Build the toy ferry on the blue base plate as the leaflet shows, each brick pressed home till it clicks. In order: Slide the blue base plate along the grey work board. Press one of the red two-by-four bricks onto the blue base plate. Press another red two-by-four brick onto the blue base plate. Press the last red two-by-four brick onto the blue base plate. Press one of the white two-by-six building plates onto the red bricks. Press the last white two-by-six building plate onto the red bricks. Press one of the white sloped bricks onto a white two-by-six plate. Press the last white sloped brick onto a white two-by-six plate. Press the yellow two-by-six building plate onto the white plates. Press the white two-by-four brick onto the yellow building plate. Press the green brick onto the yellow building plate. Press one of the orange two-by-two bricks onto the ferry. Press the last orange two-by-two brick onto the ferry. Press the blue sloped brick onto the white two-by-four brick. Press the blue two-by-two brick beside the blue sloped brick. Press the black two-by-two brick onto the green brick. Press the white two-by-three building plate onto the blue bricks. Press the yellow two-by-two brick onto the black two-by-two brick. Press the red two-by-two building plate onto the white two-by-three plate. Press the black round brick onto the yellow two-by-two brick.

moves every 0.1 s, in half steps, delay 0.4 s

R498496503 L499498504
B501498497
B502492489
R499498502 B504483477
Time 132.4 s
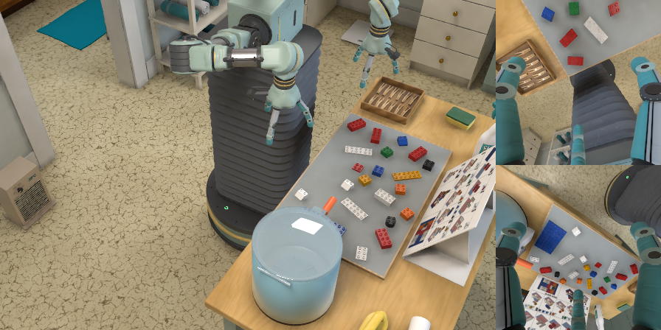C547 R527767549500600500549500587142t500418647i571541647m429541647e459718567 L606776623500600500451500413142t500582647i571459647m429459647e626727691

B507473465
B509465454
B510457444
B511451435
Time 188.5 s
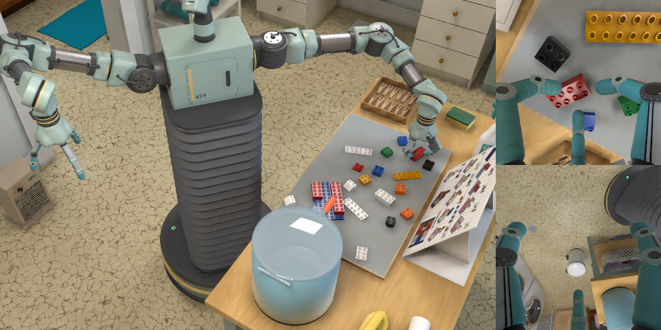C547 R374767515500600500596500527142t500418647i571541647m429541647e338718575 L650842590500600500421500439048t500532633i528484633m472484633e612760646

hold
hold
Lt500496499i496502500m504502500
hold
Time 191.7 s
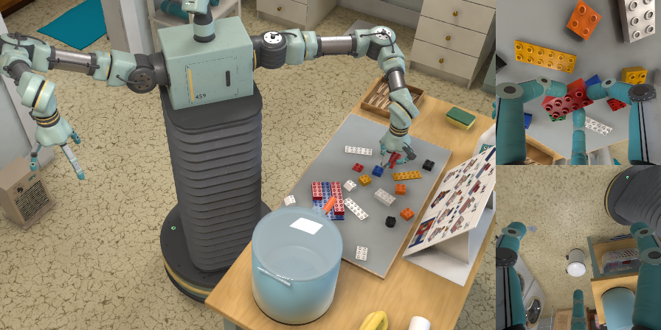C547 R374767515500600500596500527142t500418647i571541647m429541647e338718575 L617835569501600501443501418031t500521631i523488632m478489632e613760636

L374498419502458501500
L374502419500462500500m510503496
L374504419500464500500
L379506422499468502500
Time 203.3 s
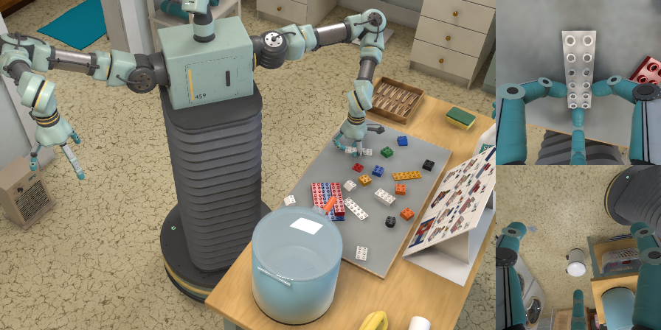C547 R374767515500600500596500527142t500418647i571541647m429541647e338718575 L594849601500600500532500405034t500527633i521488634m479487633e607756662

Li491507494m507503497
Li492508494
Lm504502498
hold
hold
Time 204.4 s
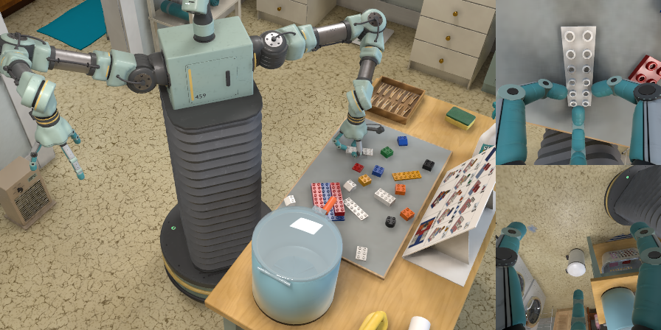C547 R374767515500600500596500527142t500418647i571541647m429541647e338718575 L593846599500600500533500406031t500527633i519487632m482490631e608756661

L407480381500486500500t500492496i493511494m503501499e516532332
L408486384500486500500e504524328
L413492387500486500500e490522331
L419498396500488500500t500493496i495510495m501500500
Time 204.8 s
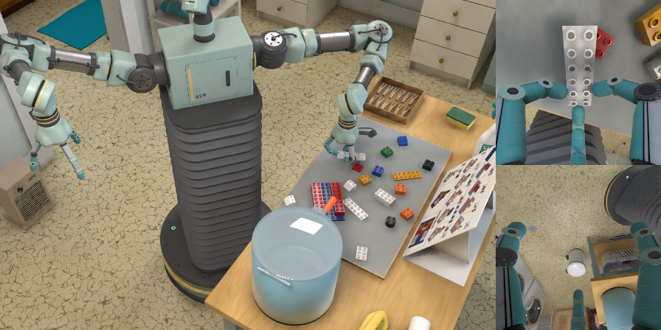C547 R374767515500600500596500527142t500418647i571541647m429541647e339718575 L582840585500600500538500407031t500527633i519487632m483490631e611760648

L434504416t500494497i496508496m499499501
L451506437497496501500
L472506466t500495497i496506497m500501499
Li497505498m500501499
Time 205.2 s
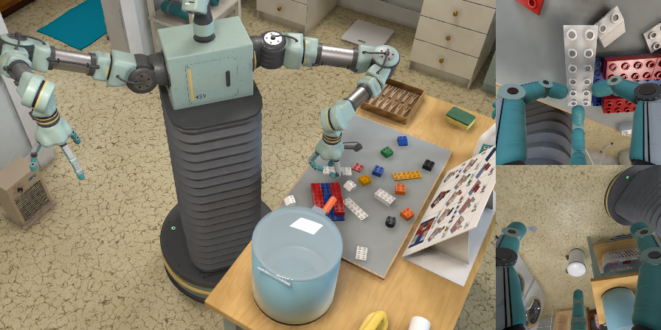C547 R374767515500600500596500527142t500418647i571541647m429541647e338718575 L565838563500600500546500411031t500528633i520488633m483490631e612766613

L498500499
hold
Lt500496498i496505497
hold
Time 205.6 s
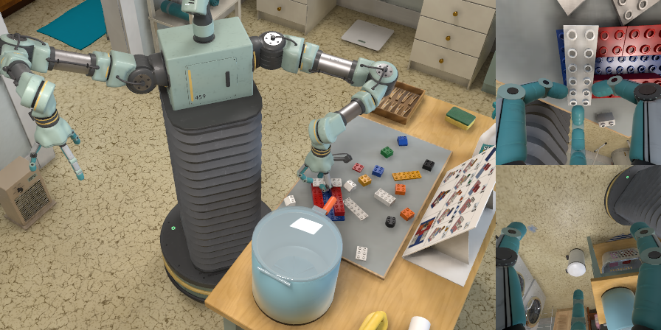C547 R373767515500600500596500527142t500418647i571541647m429541647e338718575 L558839554500600500548500412031t500527633i520488633m483490631e609768602

hold
L499498497504492501500
L497500493507486500500
L497502493
L499504497
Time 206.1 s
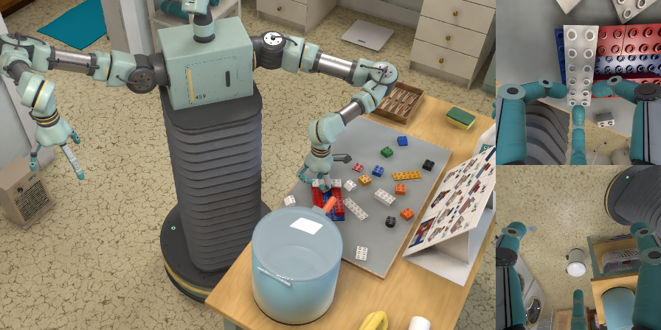C547 R374767515500600500596500527142t500418647i571541647m429541647e338718575 L558840554500600499548500412031t500527632i520487633m483490631e609768602

L501506503
L501506503
L499504502
hold
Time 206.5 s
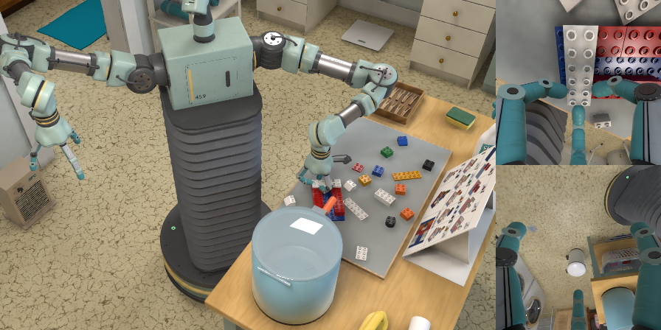C547 R373767515500600500596500527142t500418647i571541647m429541647e338718575 L558840553500600502553502415031t500527632i520487633m483490631e608769600

L500500500
L502500501
L503500502i497506497m499499500
L502500504i496506497m500499500
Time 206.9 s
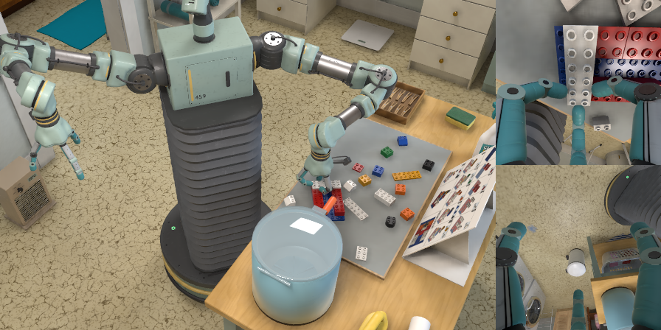C547 R373767515500600500596500527142t500418647i571541647m429541647e338718575 L558841553500600503553502415031t500527632i520487633m483490631e608769600

Lt500495498i495507496m502501499
L499500504
Lt500494497i494508495m503502498
L501502503t500493497i493509494m504502498
L501506503i492509494
L501510503
L501512503
Lm504502498
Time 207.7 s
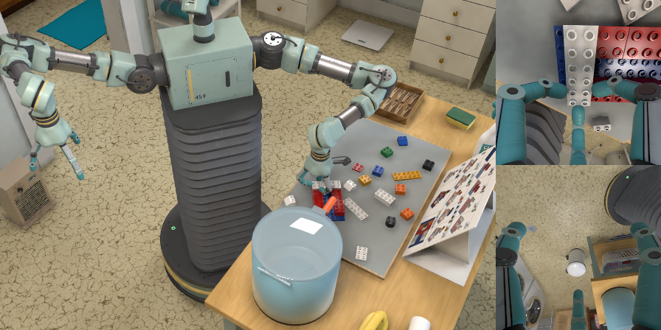C547 R373767515500600500596500527142t500418647i571541647m429541647e338718575 L558841553500600502553502415031t500527632i520487633m483490630e608770600

hold
hold
L501504503t500496499i496505498m502501499
L501498503t500500501i500501500m500501500
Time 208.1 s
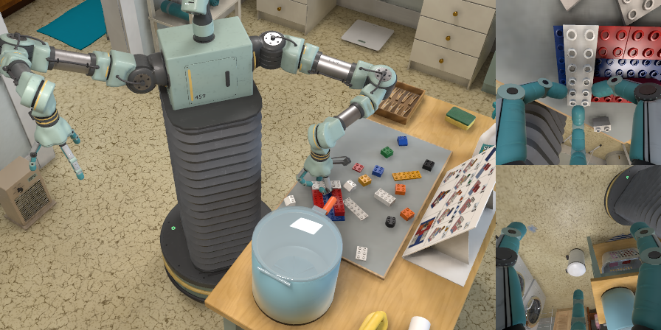C547 R373767515500600500596500527142t500418647i571541647m429541647e338718575 L558842553500600502553502415031t500527632i520487632m483490630e608770600

L501488503500500500500t500502500i501499500m499499500
L501476503t500503500i503499500m497499500
L504466508t500505500i504498500m496498500
L509464516t500502500i505498500m493496501
L521476534497500501500m494496502
L530490545m495497502
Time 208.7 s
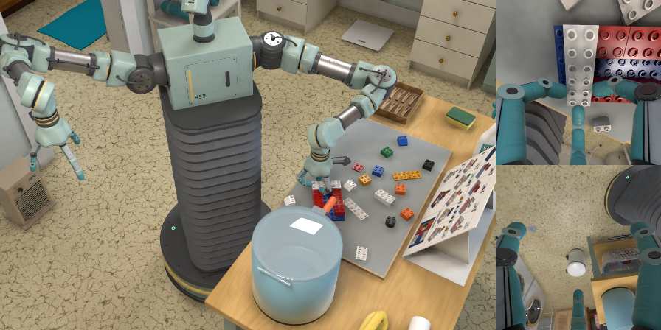C547 R374767515500600500596500527142t500418647i571541647m429541647e338718575 L558841553500600502553502415032t500528632i520487632m483490630e608769600

L528502541497500501500t500499501
L515510525i501500500
L504514508
L500516500
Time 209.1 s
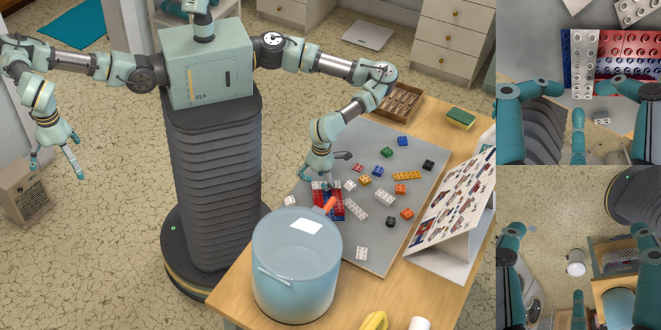C547 R373767515500600500596500527142t500418647i571541647m429541647e338718575 L560836556500600501553501415042t500531632i525485633m476486631e610767606

L500522500
L500530500
L502538501
L502544501
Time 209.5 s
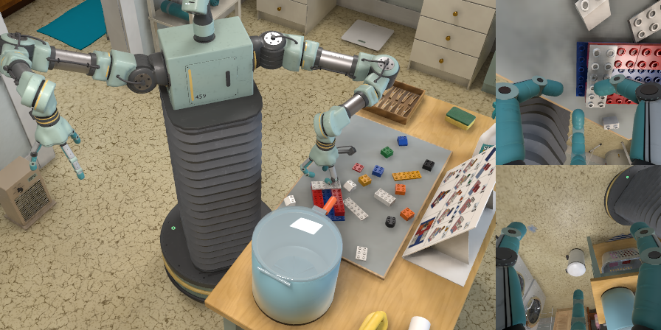C547 R374767515500600500596500527142t500418647i571541647m429541647e338718575 L563838560500600501553500415044t500530633i526485633m475485632e611767609

L502542504t500503503
Lt500505506
Lt500506509m499500501
Lt500507510
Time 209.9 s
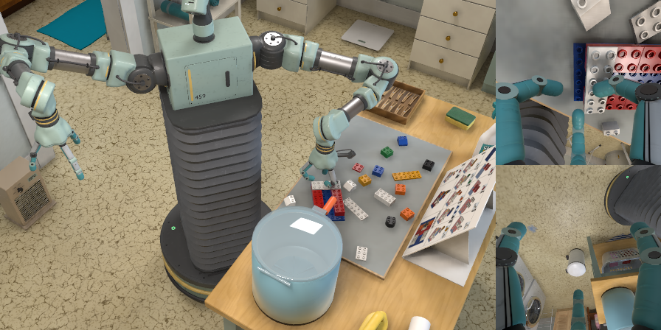C547 R373767515500600500596500527142t500418647i571541647m429541647e338718575 L563841559501600498553498415042t500527629i526485633m475485632e610769609

Lt500509512m498501501
Lt500510513
L498500511t500513513i501499500m495501501
L494448515t500515513
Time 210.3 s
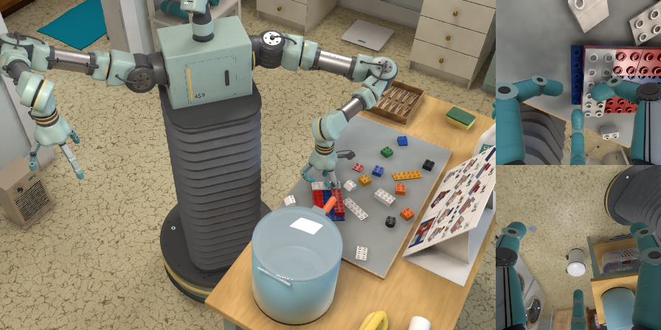C547 R373767515500600500596500527142t500418647i571541647m429541647e339718575 L563842558502600496554496416041t500526625i526485633m475484632e610770609

L504418505509500504500t500516512
L525416478505496503500t500511506m500499500
L547444452503492502500t500496497i501500500e499468487
L571476425502488501500t500492493e495480475
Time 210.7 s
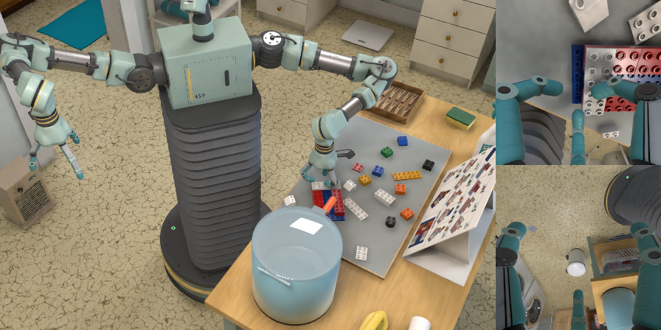C547 R373767515500600500596500527142t500418647i571541647m429541647e339718575 L562840560502600498553497415047t500532635i527484633m472485633e610769610

L589498406502484501500t500492493e492490463
L601512395500480500500t500496497
L600522396500480500500
L594526402498480499500
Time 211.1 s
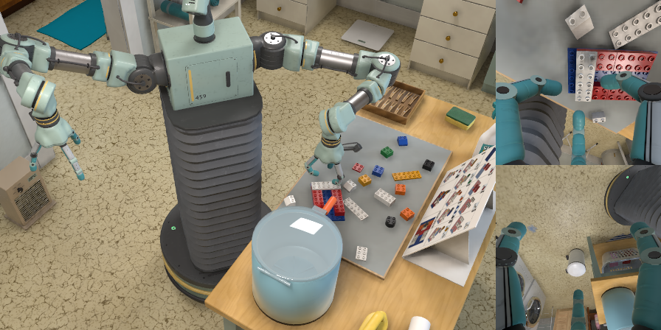C547 R374767515500600500596500527142t500418647i571541647m429541647e338718575 L569830553500600500556500417051t500536637i528484633m471484633e611763609

L578528418498486499500
L560528437498490499500
L539522461498494499500
L521512480
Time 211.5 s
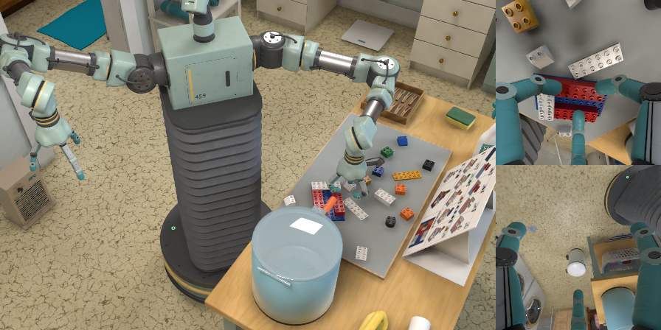C547 R374767515500600500596500527142t500418647i571541647m429541647e338718575 L583832537499600501564501423049t500532634i528484633m472484633e609763603

hold
hold
hold
hold
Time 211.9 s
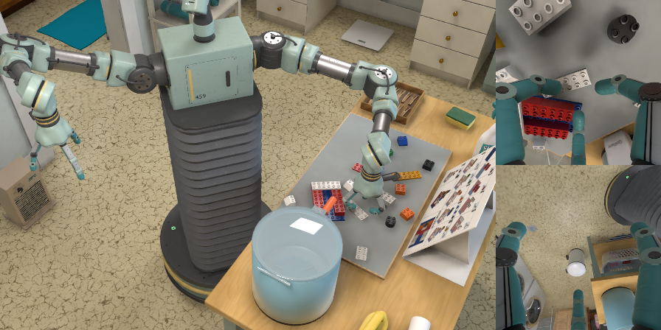C547 R374767515500600500596500527142t500418647i571541647m429541647e338718575 L593837526499600501569501428048t500532634i528484633m472484633e606765595

L502524504
L503550502
L502562504
L501552503
L501534503
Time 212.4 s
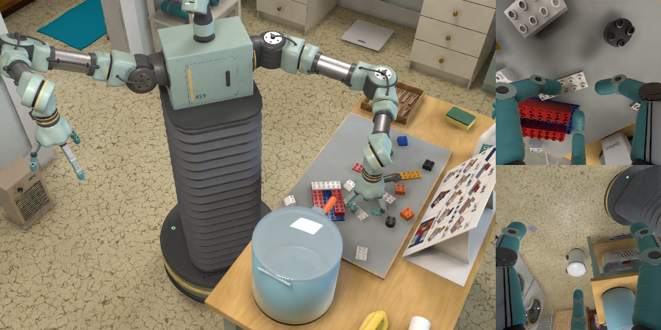C547 R374767515500600500596500527142t500418647i571541647m429541647e338718575 L594837526500600500569500428048t500532634i528484633m472484633e606766594

L501520503
hold
hold
hold
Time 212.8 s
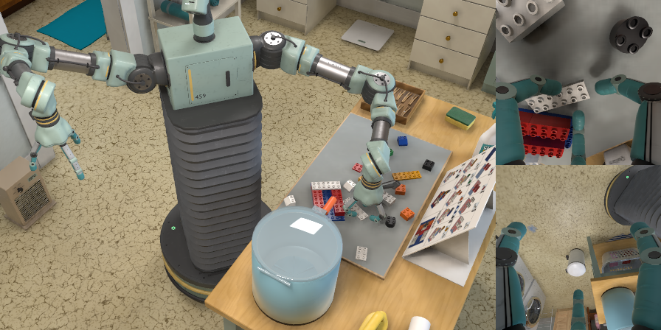C547 R374767515500600500596500527142t500418647i571541647m429541647e338718575 L594846526500600500569501428048t500532634i528484633m472484633e605770593

Lt500497499i496502500m504502500
Lm505502500
Lt500497499i495502500
Lt500498500i495502500m505503500
Li496503500m505503500
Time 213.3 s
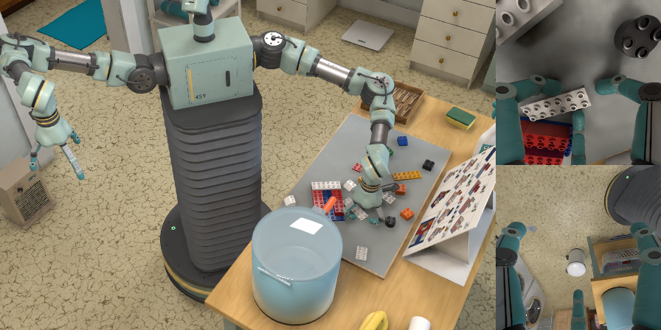C547 R374767515500600500596500527142t500418647i571541647m429541647e338718575 L594849526500600500569500428048t500532634i528484633m472484633e605772593

Lt500493500i496503500
Lt500494500i500500499m500500499
Li500499499
Lt500497500i500499499
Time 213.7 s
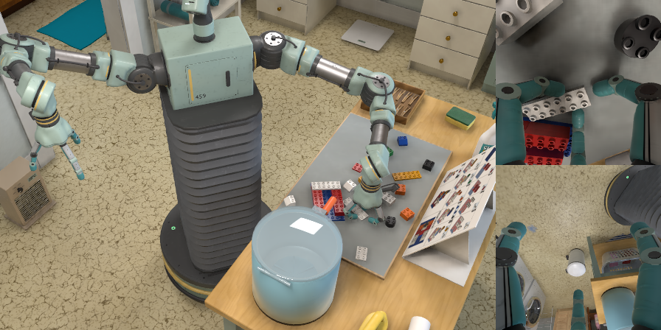C547 R374767515500600500596500527142t500418647i571541647m429541647e338718575 L594849526500600500569500428038t500528633i523487633m477487633e605772593

Lt500497500
Lt500497500
Lt500497500
Lt500497500
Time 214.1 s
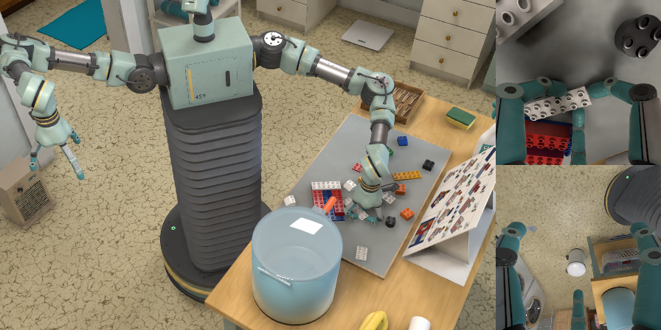C547 R373767515500600500596500527142t500418647i571541647m429541647e338718575 L594849526500600500569500428034t500523633i523488633m477487633e605772593

Lt500497500
Lt500501499i497501499m503501499
Lt500499497i494504497m506503497
Lt500496496i490506495m509505495
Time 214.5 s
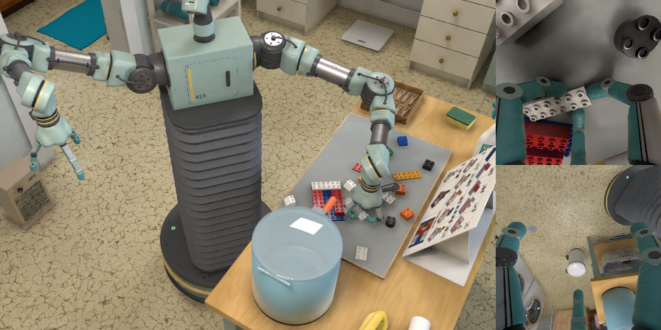C547 R374767515500600500596500527142t500418647i571541647m429541647e338718575 L594849526500600500569500428032t500519633i523487633m477487633e605772593

Lm509505495
Lt500498499i493502497m506503497
Lm507503497
Li494499497
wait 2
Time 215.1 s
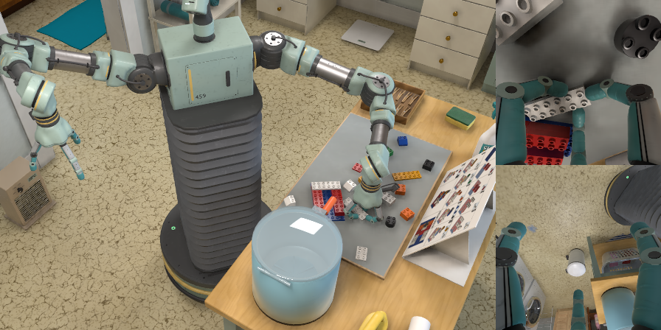C547 R374767515500600500596500527142t500418647i571541647m429541647e338718575 L594849526500600500569500428029t500518631i522490632m478488632e605772593

L499480502500492500500i493499497
L498460503500482500500
L494434505500462500500
L489418509500446500500
L476412517500430500500m507503496
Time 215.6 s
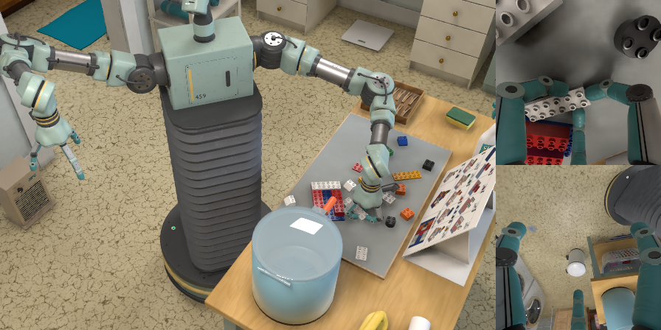C547 R374767515500600500596500527142t500418647i571541647m429541647e338718575 L594849526500600500569500428029t500518631i522490632m478488632e605772593

L460420526500422500500i493500497m508503496
L444450539500418500500i492501496m509503495
L433482544500420500500t500498499i491501496m510503495
L432516546500428500500i491502496m511503495
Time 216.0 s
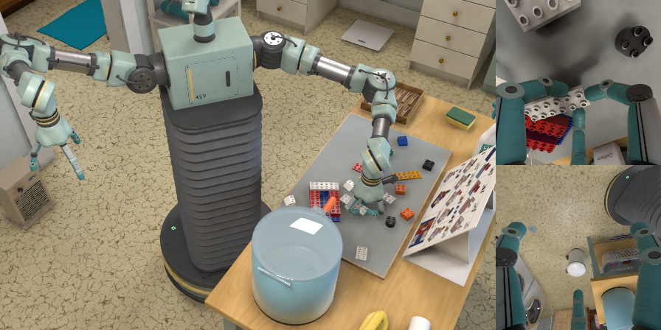C547 R374767515500600500596500527142t500418647i571541647m429541647e338718575 L593838526500600500584500445029t500517631i521489632m477489632e606767595

L440534541500438500500m511502495
L454540532502454501500
L469534520501470503500i490502495
L483522510499484502500
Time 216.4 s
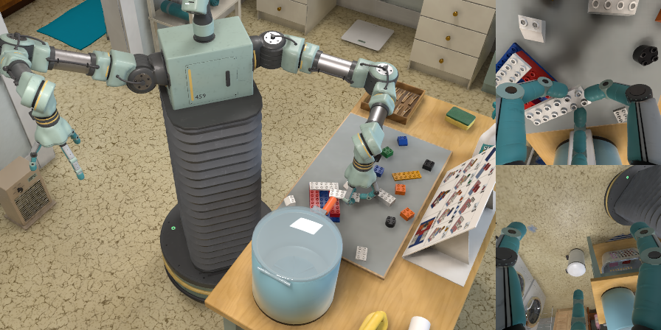C547 R373767515500600500596500527142t500418647i571541647m429541647e338718575 L584831532500600499599500489028t500517631i521488632m477490632e608767599

Lt500501501i493501497m509500496
hold
hold
Lt500501500i497501498m504500498
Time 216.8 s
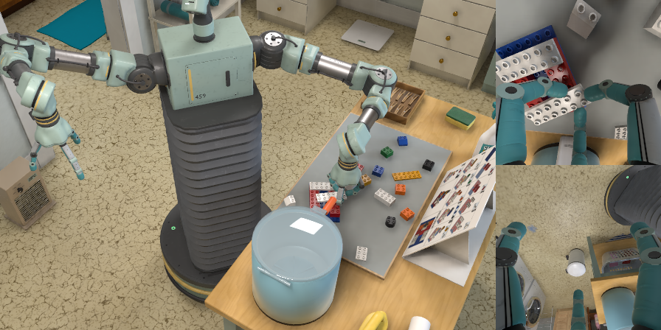C547 R374767515500600500596500527142t500418647i571541647m429541647e338718575 L577836537500600500599500514028t500517631i521488632m477490632e608771600

Lt500500499i495502498m505501498
Lt500499499i494502497m506501498
Lt500498499i493503497m507502497
Lt500498499i492503496m508502496
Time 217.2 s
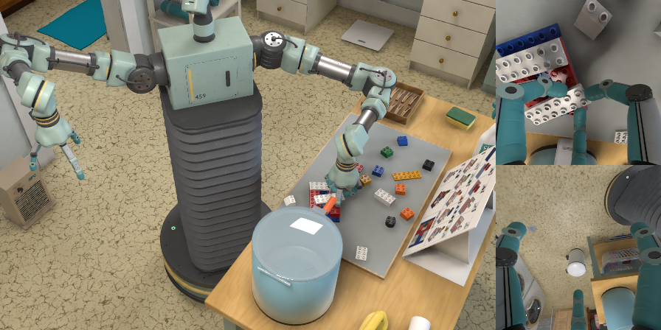C547 R374767515500600500596500527142t500418647i571541647m429541647e338718575 L576838537500600499599500517029t500518631i522488632m477489632e607772601

L497494501500506500500t500499500i495501498m506501498
L491488499503518499500i494502497m506501497
L483486496503528499500
L482496495503532499500t500499499
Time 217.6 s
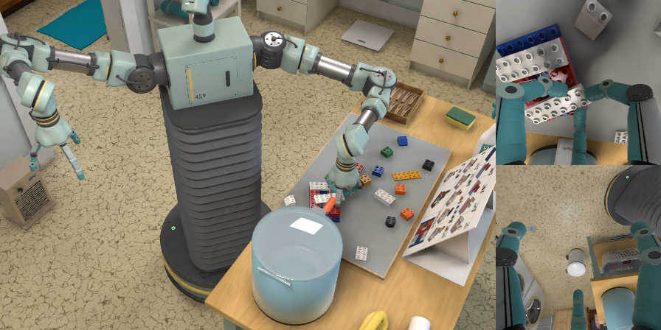C547 R374767515500600500596500527142t500418647i571541647m429541647e338718575 L576838537500600499599500516028t500517631i522489632m478490632e607772601

L486506495501528498500
hold
hold
hold
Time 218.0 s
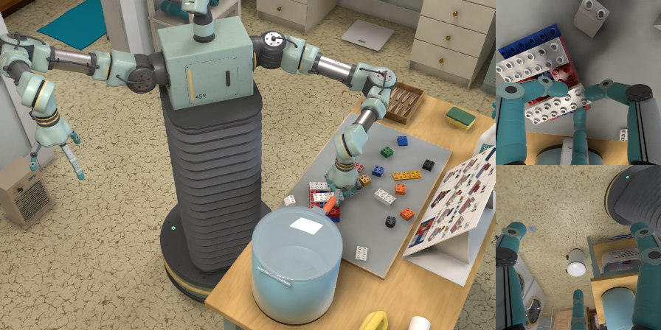C547 R374767515500600500596500527142t500418647i571541647m429541647e338718575 L574837537500600500600500509028t500517631i522489632m478490632e607771599

hold
L499506502499498502500
L499512502499496502500
L499518502
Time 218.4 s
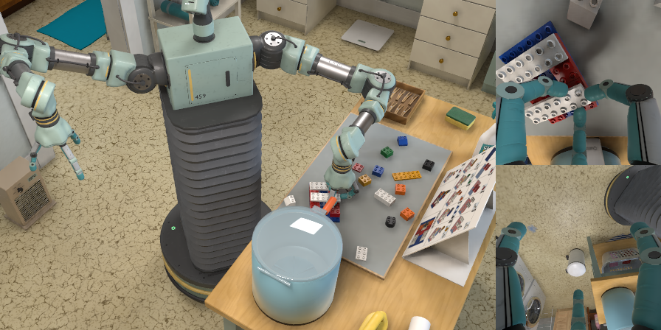C547 R374767515500600500596500527142t500418647i571541647m429541647e338718575 L573838536501600501600499496028t500517631i522489632m478490632e606771597

L499516502500496500500
L499510504
L499504504
hold
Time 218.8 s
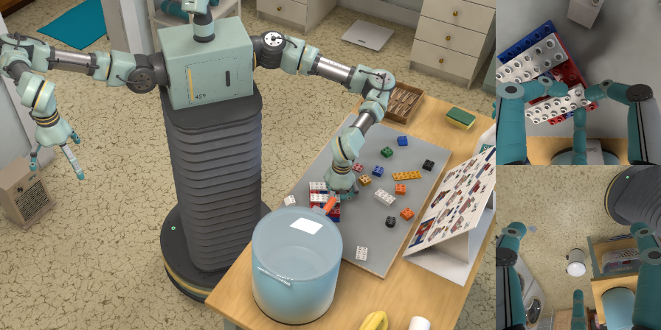C547 R373767515500600500596500527142t500418647i571541647m429541647e338718575 L573839536500600501600500497028t500517631i522489632m478490632e606772597

L500498500
hold
L503500499
L503500502i493501497
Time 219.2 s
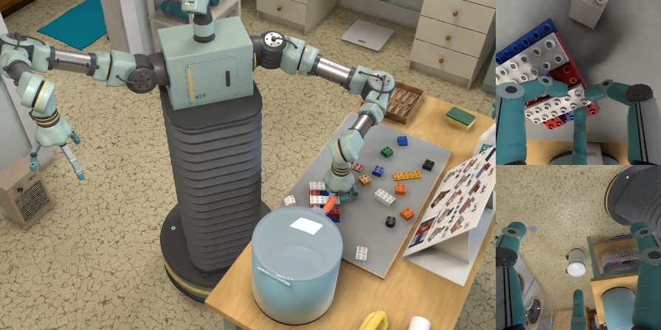C547 R374767515500600500596500527142t500418647i571541647m429541647e338718575 L572841536500600501600500499028t500517631i522489632m478490632e606773597

hold
L502500504
L501502503
L501506503
L501510503t500498499i493502496m507502497
L501510503i492502496m508503497
Lt500497498i491503495m509503496
Lt500497499
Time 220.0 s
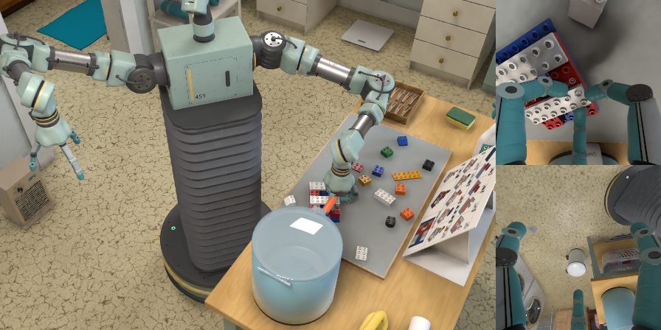C547 R373767515500600500596500527142t500418647i571541647m429541647e338718575 L572841536500600501600500499028t500517631i522489632m477489632e606773597

hold
Li491502496
hold
L501504503t500499499i495501498m505502498
L501500503t500501500i499500500m501500500e499494494
L501492503t500502500i501499500m499499500
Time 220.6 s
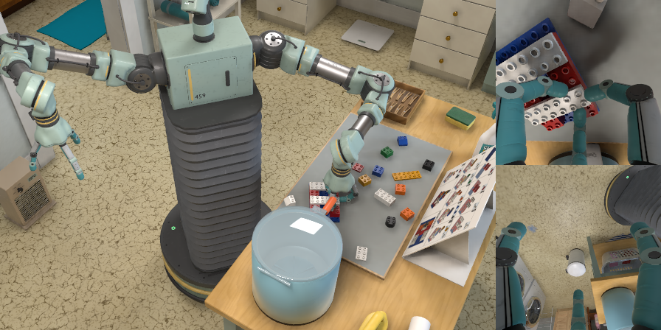C547 R373767515500600500596500527142t500418647i571541647m429541647e338718575 L573842536500600500600500499028t500517630i522489631m477489631e606774597

L501478503t500503500i503498500m497498500
L493466503499500502500t500504500i504498500m496498500
L481458504499502504500t500508501i504497500m496497500
L448464505499504509500t500509502i502498501m499498501
L403478507500508517500i501498501m500498501
L395494508499510519500t500504502
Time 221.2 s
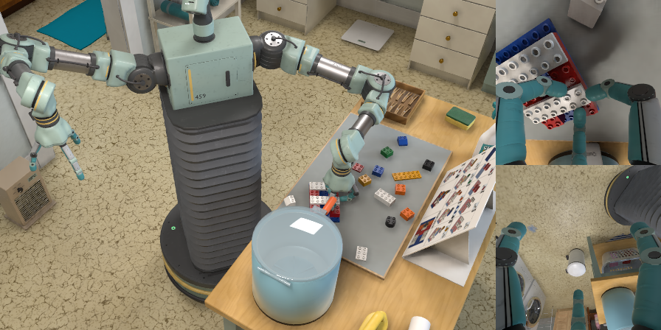C547 R374767515500600500596500527142t500418647i571541647m429541647e338718575 L573840536500600501600500499032t500519630i523488631m476488631e606772597

L425506507t500502501
L468512505
L495514504501500503500i500499500m500499500
L503520502
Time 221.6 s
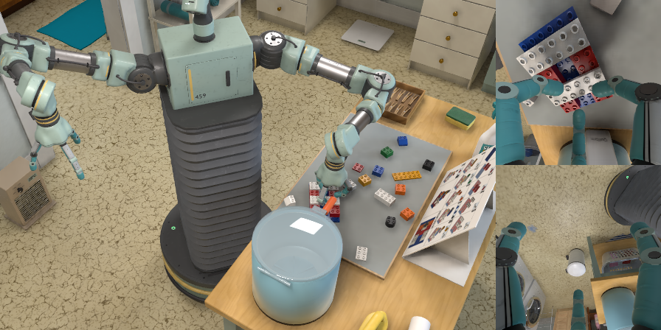C547 R374767515500600500596500527142t500418647i571541647m429541647e338718575 L560835537493600500600507495043t500529632i526486632m474486632e605772594

L505526503
L503534502
L503542502
L503544502t500503503
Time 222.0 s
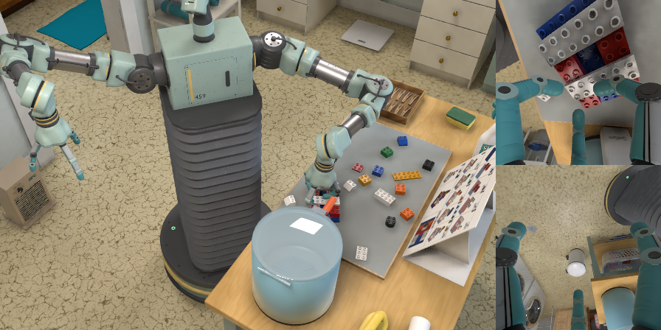C547 R373767515500600500596500527142t500418647i571541647m429541647e338718575 L556838537490599501599510494044t500530633i526485632m474485632e604774593

Lt500504505
Lt500505506
Lt500506508
Lt500507509
